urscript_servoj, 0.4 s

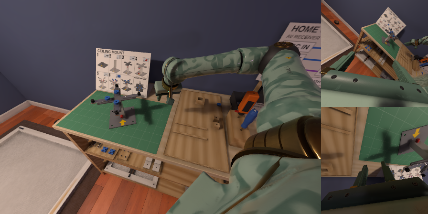R joints 117 71 -117 120 90 -82 103, 494 -365 161, 42 -12 -90, 41 91 7, 39. L joints -31 45 82 140 -91 96 -30, 292 367 317, 67 -56 -48, -47 -83 32, 110. Torso joints 313. Base. Head -40 43. Camera 140 -53 533, 57 -47 -68, -64 -77 0
servoj([2.0462, 1.2425, -2.0336, 2.0954, 1.5722, -1.4345, 1.7946]) # right
rq_move(166) # right
servoj([-0.5424, 0.7895, 1.4280, 2.4455, -1.5837, 1.6691, -0.5221]) # left
rq_move(0) # left
set_torso([0.313])
set_base([0.000, 0.000, 0.0000])
set_head([-0.6895, 0.7426])

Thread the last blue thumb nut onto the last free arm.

servoj([2.0115, 1.5166, -2.0247, 2.0305, 1.5347, -1.4846, 1.0675]) # right
servoj([-0.5430, 0.7900, 1.4279, 2.4460, -1.5850, 1.6685, -0.5209]) # left
set_base([0.000, 0.000, 0.0001])
